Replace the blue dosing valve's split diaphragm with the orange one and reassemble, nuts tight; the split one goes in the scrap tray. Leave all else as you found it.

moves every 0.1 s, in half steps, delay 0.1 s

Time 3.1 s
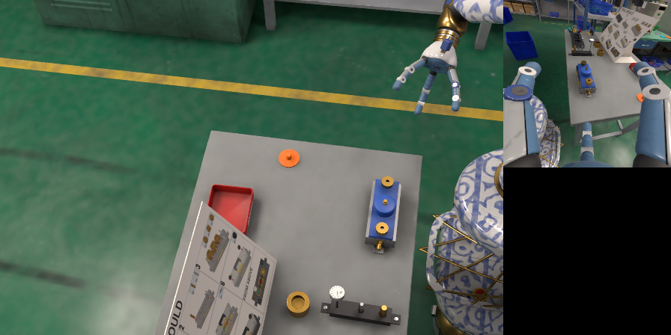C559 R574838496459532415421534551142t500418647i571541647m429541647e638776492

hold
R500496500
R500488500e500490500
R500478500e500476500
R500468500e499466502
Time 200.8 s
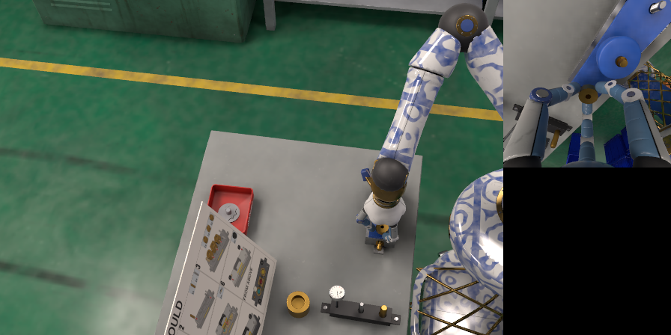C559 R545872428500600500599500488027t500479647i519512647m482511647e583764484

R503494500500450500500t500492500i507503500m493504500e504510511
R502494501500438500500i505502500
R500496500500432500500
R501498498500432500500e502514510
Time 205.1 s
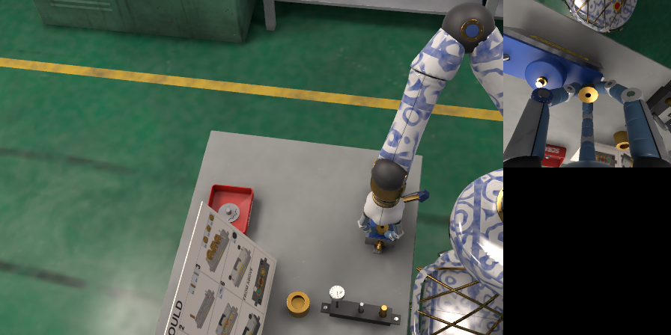C559 R544872429500600500458500409024t500481646i519511647m485510646e582752474

R503500503500610500500e500474469
R503500503500612500500m508492495
R503500503502612501500e497476463
R502500501503610500500
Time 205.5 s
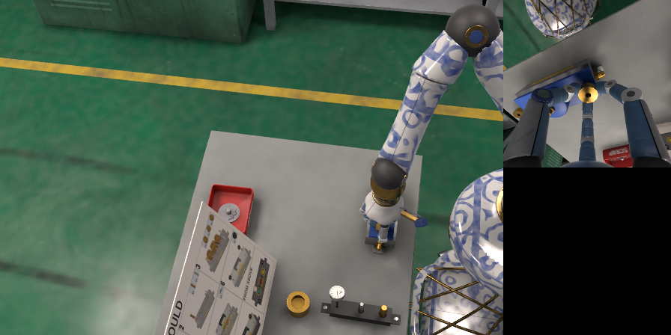C559 R545872429500600499405500468024t500481646i519511647m485510646e582747467

R503500500501610498500
R503498500500610500500i487494494
R503498500502610501500e498480462
R503500500502610501500
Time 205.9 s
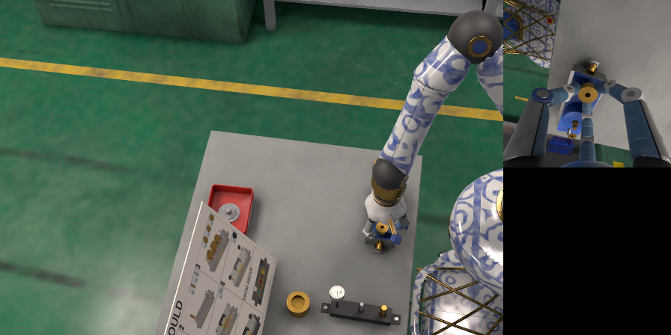C559 R545872429500600500411500546024t500481647i519510646m485509646e581742458

R503500500500610500500
R501498498501610498500
R501498498501610498500
R501498498502610501500e500490463
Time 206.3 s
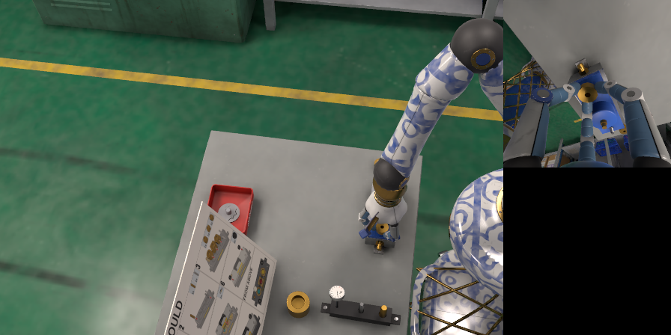C559 R545872429500600500472500596024t500480647i519510646m485509646e580739450

R500498497502610501500
R500498497503606500500
R500498497501590498500e497492458
R500498500500568500500e498492459
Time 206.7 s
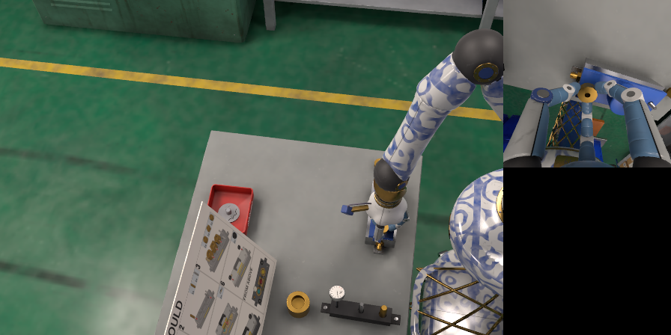C559 R545872428500600500549500587024t500480647i518511646m484509646e580737442

R500498500500538500500
Rt501508497i491495496m507494496
Rt501507498i492496497m506495497
hold
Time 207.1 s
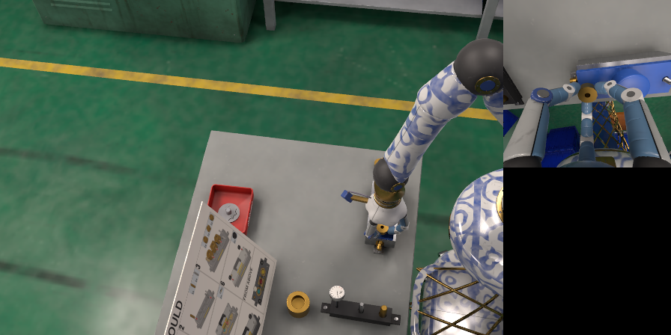C559 R545872428500600499574500567024t500480647i518511646m484509646e579736436

Rt501507497
Rt501507497
Rt500504498i496497498m503498498
Rt500500501i500499500m501500500
Rt500499500i501500500m499500500
Rt500498500i501501500m499501500e500498487
R500498500500490500500i502501500m498501500
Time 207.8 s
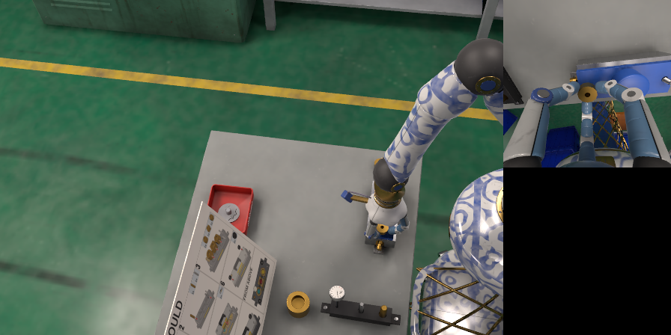C559 R545872428500600500574500567027t500478648i520511647m483510647e580736436

R500494500500474500500t500497500i502502500m497501500
R502492501500452500500t500492500i507504500m492504500
R502494501500428500500i506503500m493504500
R500496500500408500500t500496499i503501500
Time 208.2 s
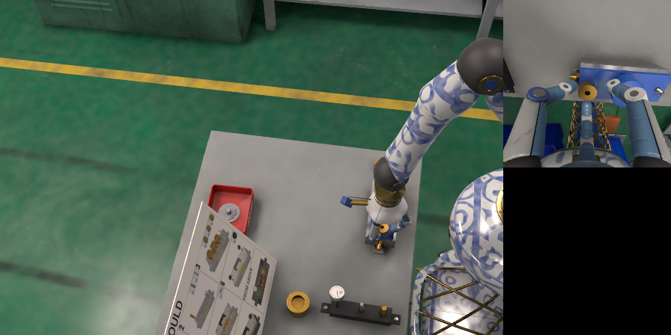C559 R545870428500600500554500584038t500473647i524514647m478512647e581735436

R500498503498398499500m498502500e506504536
R500498503498394499500
R499498504497394500500
R500498503497394500500e505508541
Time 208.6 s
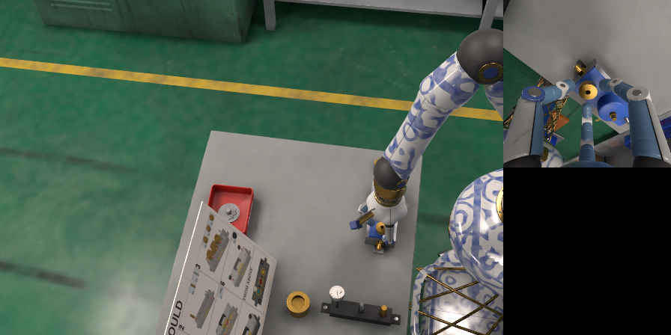C559 R545870428500600500483500598043t500471647i526515647m475514647e582736442

R500500503497394500500
R497500503500394500500
R496500502500394500500e502514541
R499500502498394499500
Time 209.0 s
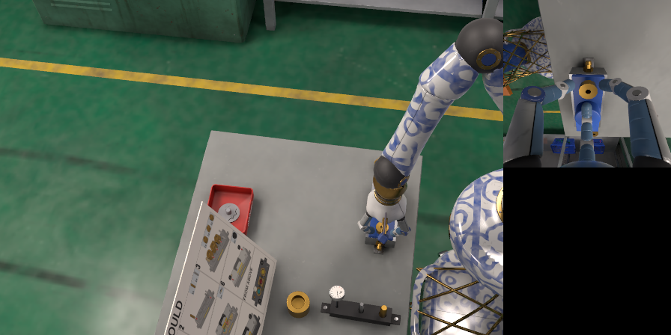C559 R545870429500600501418500558042t500471647i526514647m475514646e582738450

R497500503497394500500
R497500500497394500500
R497500497500394500500e501522543
R497500497500394500500
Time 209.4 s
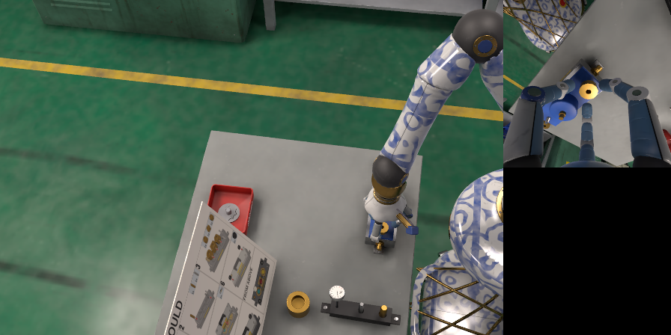C559 R545870429500600500401500484043t500471647i526514647m475514647e583741458

R498500499500394500500
R498500499498394499500
R500500497498394499500e500528540
R498500499500394500500
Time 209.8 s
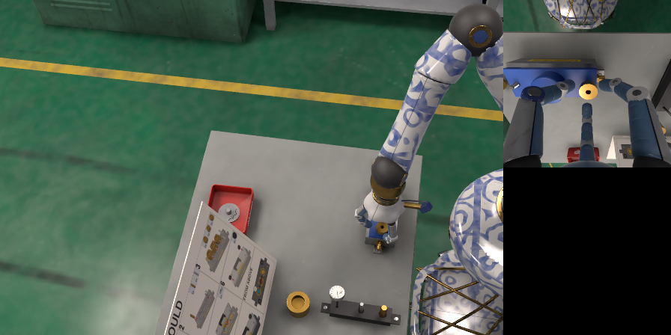C559 R544870429500600500441500419043t500471647i526514647m475514647e583746466

R500500497499394502500
R500500497500394500500e501528533
R500500497500394500500
R500500497500394500500
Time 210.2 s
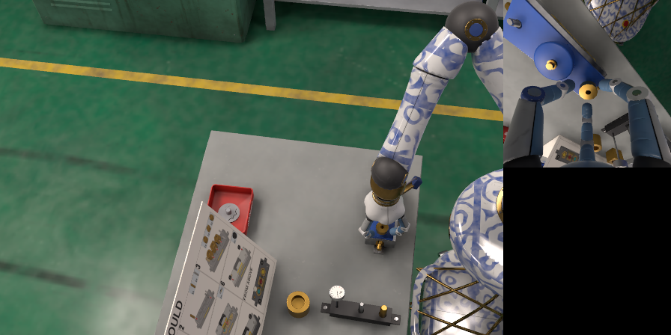C559 R544870429500600500515500401043t500471647i526514647m475514647e583752474

R503500497500394500500e501526527
R503500497498394499500
R503500500498394499500
R503500500500394500500e502526523
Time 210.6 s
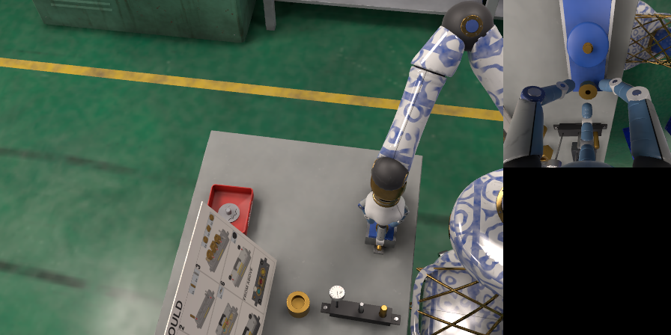C559 R545870428501600500580499440043t500471647i526514647m475514647e583758480

R503500500499394502500
R503502500499392502500
R503502500500394500500e500524518
R501502498500396500500e500536524
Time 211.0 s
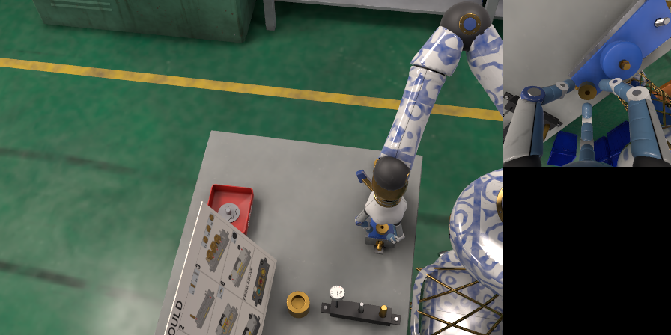C559 R545870428500600500599500514043t500471647i526514647m475514647e584762484

R502502501500398500500e502538525
R500504503500414500500
R502506501500438500500
R500506500500462500500
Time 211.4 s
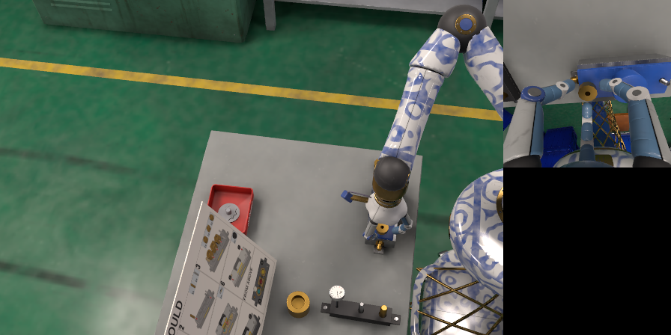C559 R545871428500600500569500573043t500471647i526514647m475514647e584769488

hold
hold
hold
Rt500505500i495497500m505498500
R502500501500500500500
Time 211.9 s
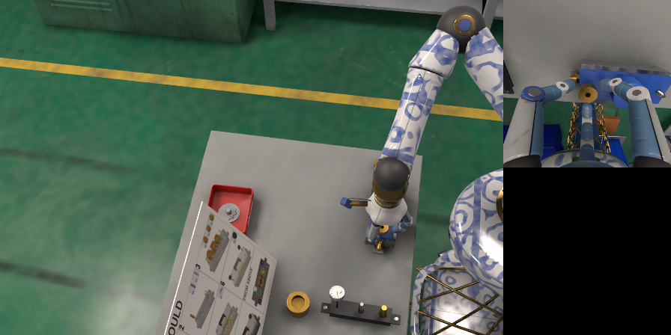C559 R545871428500600500560500580043t500471647i525514647m475514647e584770489

Rt500505500i495497500m505497500
R500500500t500505500i495497500m504497500
Rt500505500i495497500m504497500
Rt500505500i499500500m505497500
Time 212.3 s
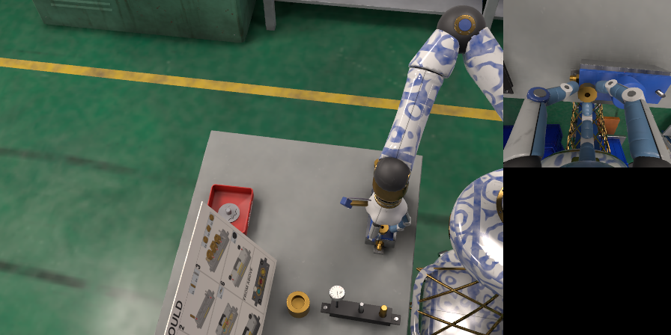C559 R545872428500600500560500580029t500478647i520511647m481511647e584770489

Rt500500499m505497500
Rt500499500m505497500
Rt500504499i493496498m504498498
Rt500508497i489493495m508496495
R500500500500512500500t500508497m508496495e500506503
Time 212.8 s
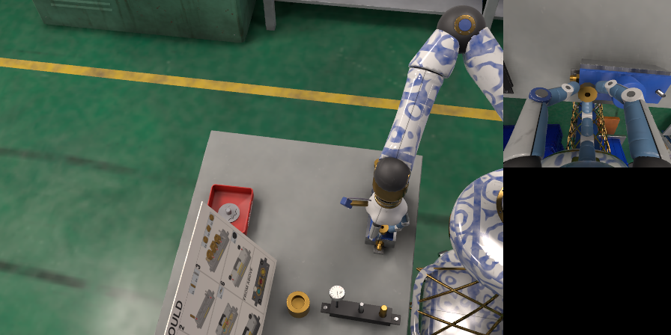C559 R546871428500600500560500580026t500479647i519511647m484509647e584770489

R500502500500532500500m508495496
R498502499500560500500m507495496
R498500499500588500500i490495496e496486489
R497500497500604500500m507494496
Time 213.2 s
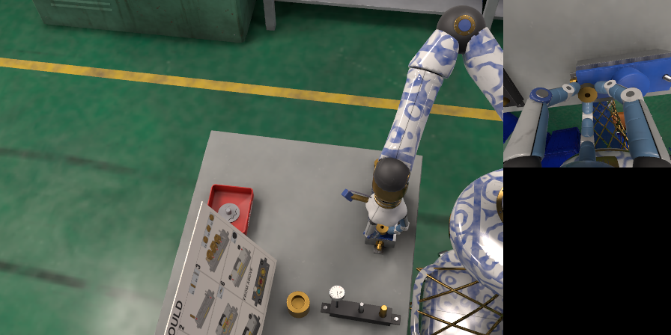C559 R545872428500600500582500557024t500480646i519511647m485510646e584769488

R497502497500610500500t500508497i488494495m508493495e495484488
R497500500500610500500i487493495m509493495
R497500500500610500500t500509497i487493494m510492495e497482485
R497502500500610500500
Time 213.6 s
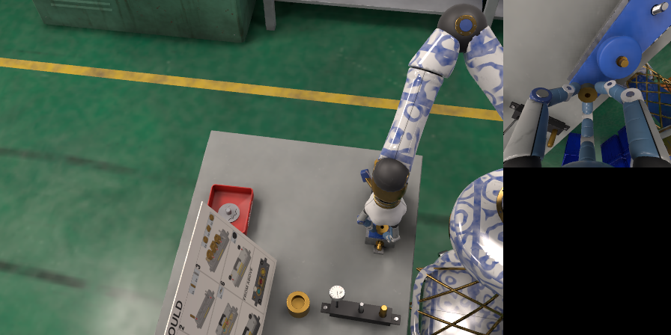C559 R545872428500600500598500481024t500480646i518511647m485510646e583766486

R496500502500610500500i487493494e497480482
R496500502501612498500
R496502502501610498500e496480480
R497502503502610501500
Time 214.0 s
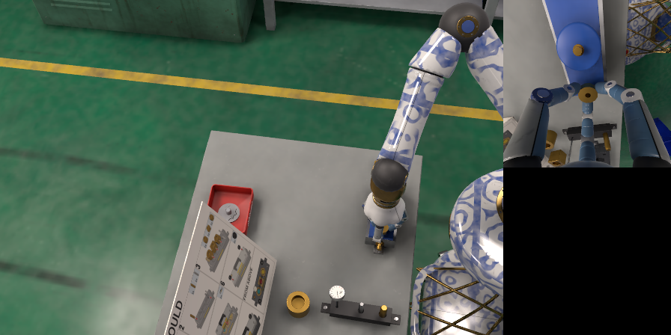C559 R544872428500600500554500416024t500481646i518512647m485510646e583761482

R499502502502610501500e498478480
R499500502500610500500i486493494m508492495
R499502504500612500500
R500502503500610500500e497476476
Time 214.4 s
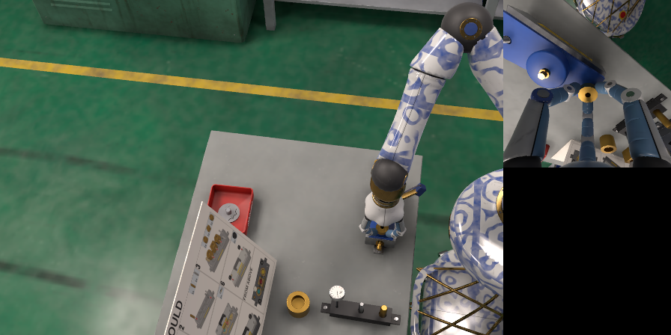C559 R544872429500600500477500403024t500481647i519511647m485510646e582756477

R500500503500610500500
R500502503500610500500e498476472
R502502504500610500500
R502502504500610500500e499476467
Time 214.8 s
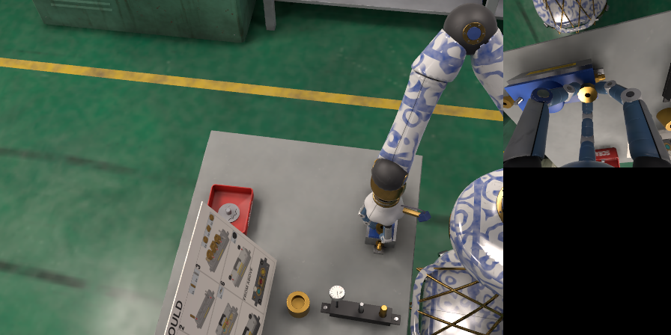C559 R545872429500600500414500449024t500480647i518511647m485509646e582750471

R503502503503612500500
R503502503503610500500e497478463
R502502501500610500500
R503502503500612500500
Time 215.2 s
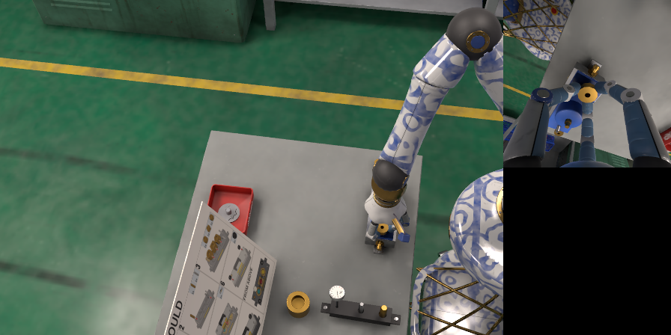C559 R545872429500600500404500527024t500480647i518511647m485509646e581745463

R503502500501612498500
R503502500503610500500t500510495i486494494m507493496e494482461
R503502500503610500500
R503502500500610500500
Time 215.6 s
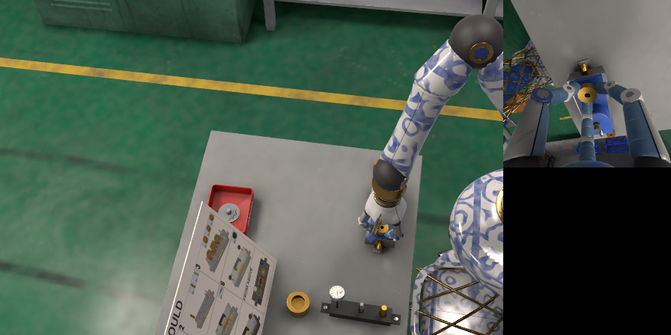C559 R545872429500600500453500588024t500480646i518511647m484509646e581741455

R501500498500610500500
R501500498503610500500e497488461
R503502497503610500500
R503502497501600498500e496490452
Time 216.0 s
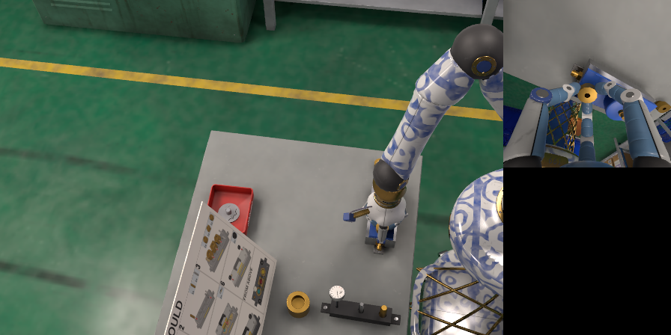C559 R545872428500600500531500595024t500480646i517512647m484509646e580738447

R501500498500580500500e494490448
R501500498500554500500
hold
R501500498501506498500
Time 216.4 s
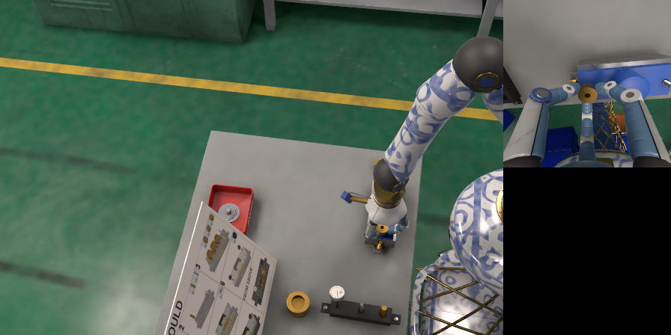C559 R545872428500600499574501567024t500480646i517512647m484509646e579736438

hold
hold
R503500500500498500500
Rt500505498i494496497m505497498
Rt500501500i500500501m501500500e499500492
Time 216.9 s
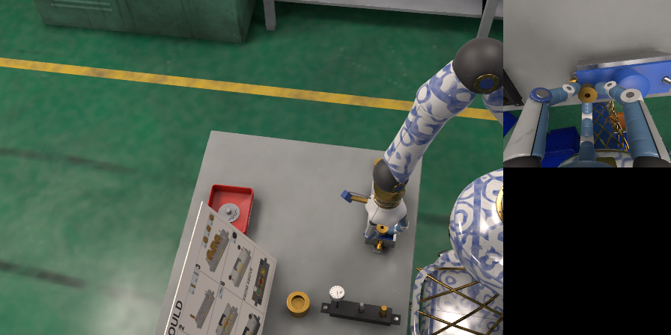C559 R545872428500600500575500567024t500480646i517512647m484509646e579736437

Rt500499500i501501500m499500500
R501500498500496500500t500499500i501501500m498501500
R500498500500488500500t500498499i501501499e501500496
R500494500500474500500t500498500i502501500m497501500
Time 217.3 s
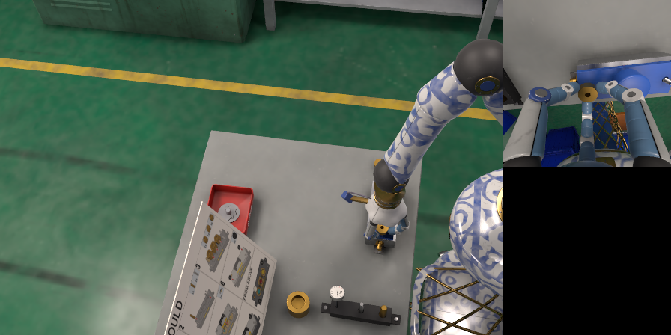C559 R545872428500600500573500568028t500478647i519513647m483510647e579736436

R500492500500452500500t500492500i506503499m492504500
R502494501498428499500t500493500i506502499m493504500
R500498503498408499500i504501499
R500498503498398499500t500499500i502500500m497502500
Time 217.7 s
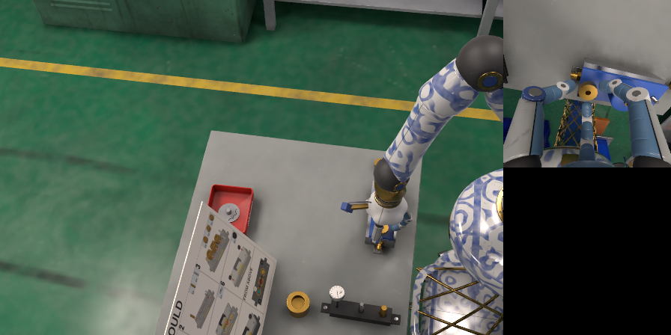C559 R545871428500600500540500592041t500471646i524516646m476513647e581735438

R500498503497394500500
R500498503497394500500e505508541
R500500503500394500500i500499500
R497500503500394500500e503512542
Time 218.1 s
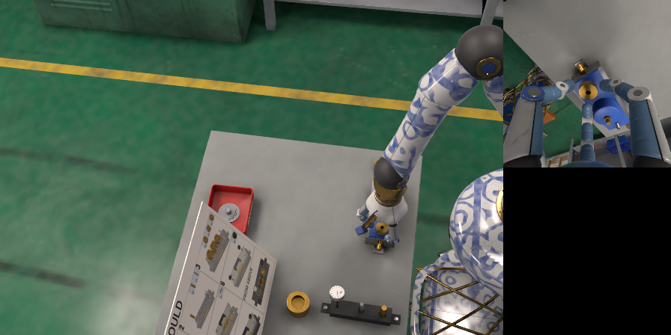C559 R545870429500600500464500593044t500471646i526515646m474515647e581737445

R499500502498394499500
R497500503497394500500
R497500503497394500500
R499502502498394499500m499502501e502520544
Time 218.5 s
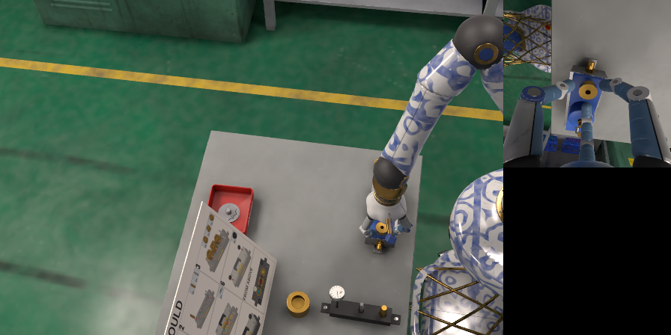C559 R545870429500600500409500541043t500471646i526515646m475514646e582739453

R497500500500394500500
R497500500500394500500
R498500499498394499500e501524543
R497500497498394499500
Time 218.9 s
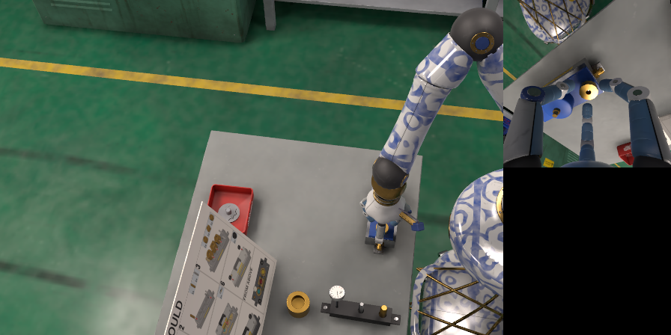C559 R545870429500600500406500465044t500471646i526515646m474515647e583743461

R496500499499394502500
R498500499499394502500e502526538
R500500497500394500500
R500500497500394500500
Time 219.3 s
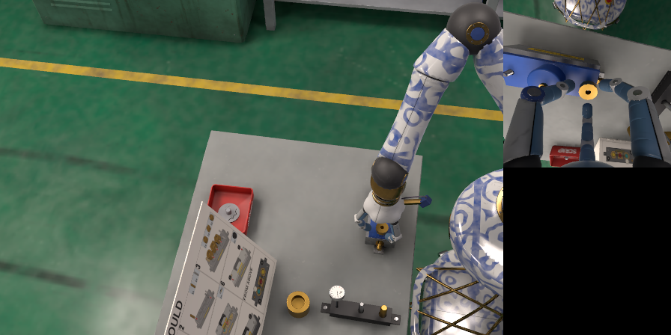C559 R544870429500600500458500409044t500471646i526515646m474515647e583748470

R500500497500394500500e500530531
R501500498500394500500
R501500498500394500500
R501500496500394500500e500528524
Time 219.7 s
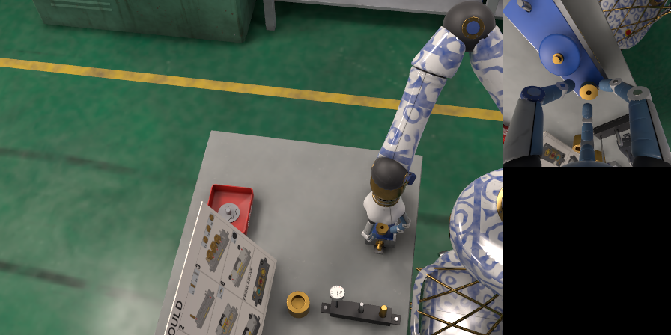C559 R544871429500600500534500406044t500471646i526515646m474515647e583754476

R503500497500394500500
R503500500500394500500
R503500500500394500500e502526523
R501500498500392500500
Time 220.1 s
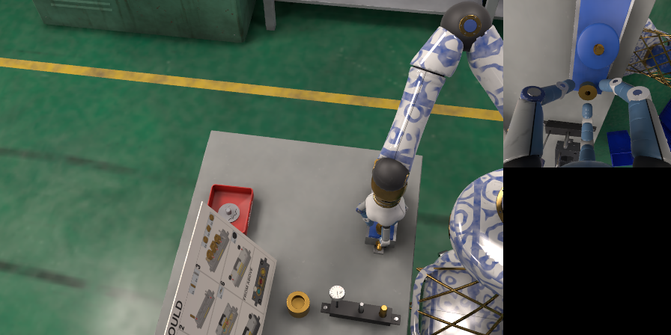C559 R545870428500600500590500457044t500471646i526515646m474515647e583759481

R503500500498392499500
R503502500500394500500e502526520
R502502501500396500500e502536525
R502502501500400500500e502538525
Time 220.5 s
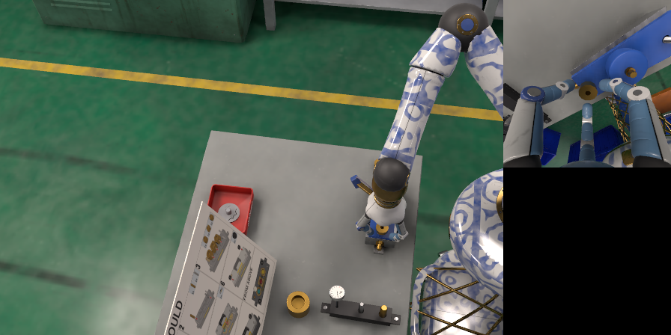C559 R545871428500600500594500533044t500471646i526515646m474515647e584765485

R502504501500414500500
R500508500500438500500
R502508501500462500500
hold
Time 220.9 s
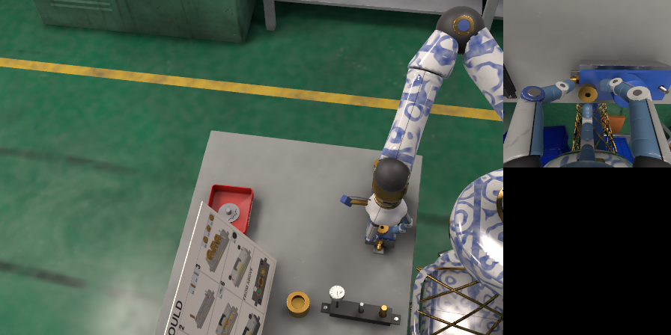C559 R545872428500600500563500578043t500471646i526515646m474515647e584770489

hold
hold
Rt500504500i496498500m505497499
hold
Rt500504500i496498500m504497500
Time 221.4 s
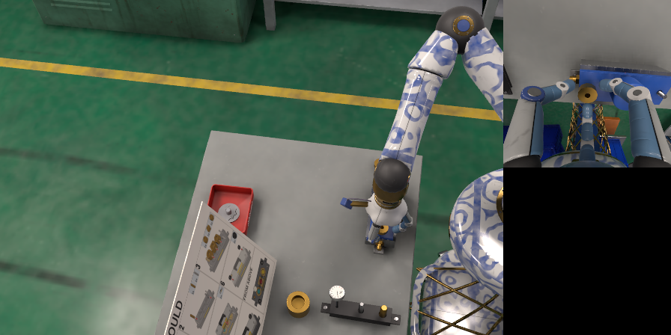C559 R546872428500600500560500580042t500471646i525514646m475515647e584771489

Rt500504500i496498500m504497500
Rt500504500i496498500
Rt500504500i496498500m504497500
Rt500504500i500500501m504498500
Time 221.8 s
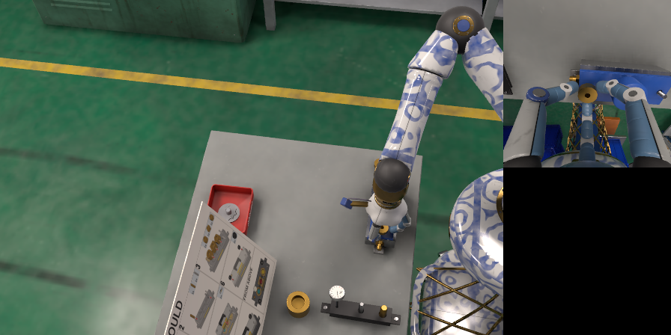C559 R546872428500600500560500580030t500477646i520512647m480511646e584771489

Rt500499500i501500500m504498500
Rm504498500
R500500500t500502499i497498498m501499499
Rt500507498i492496497m505497497
Ri492496497m506497497
R500498500500512500500t500505499
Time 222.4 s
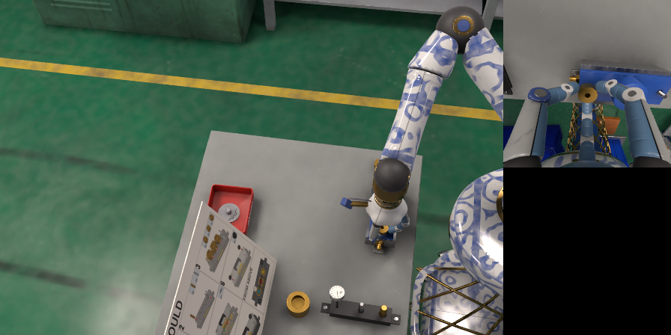C559 R546872428500600500560500580026t500479646i520511646m484509646e584771489

R500498500500532500500t500505498i493496497m507496497e500500500
R498500499500560500500t500506498i491495497
R498500499500588500500
R497500497500604500500t500506497m508495496e498484487
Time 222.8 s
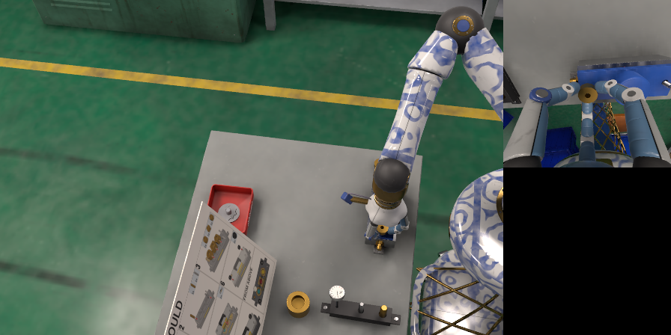C559 R545872428500600500577500564025t500479646i519511646m484509646e583770489

R498500499500610500500t500507497i489495495m509494495
R497500500500610500500t500508497i487495495m510493495e498484487
R497500500500610500500i487494494
R497500500500610500500e496482486
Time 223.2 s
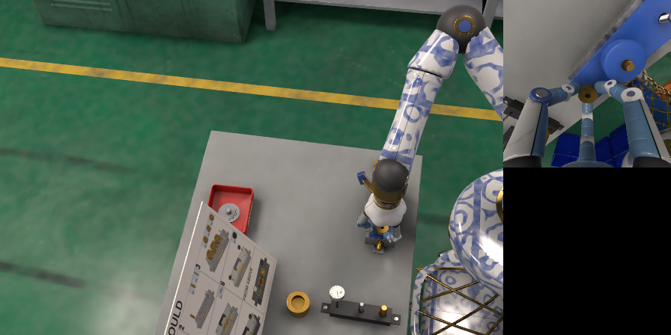C559 R545872428500600500600500491024t500480646i519511647m485509646e583766486

R497500500500612500500m510493495
R497500500500610500500e497480485
R497500500500610500500
R496500502500612500500e498478480
